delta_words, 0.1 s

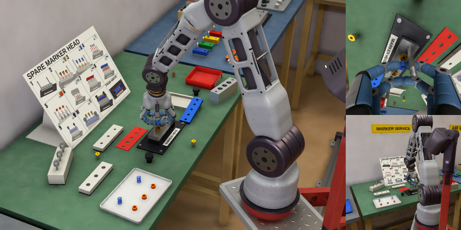R -56 1005 1448, -1 96 28, -100 1 -5, 8, tips 18 -12 130, 18 12 130, -18 6 131, -18 -6 131. Base. Camera 1078, 0 56 83, 100 0 0

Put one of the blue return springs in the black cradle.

R down 2 near 1 close 8t500504498i500494496m500492496r500508496 B500500500
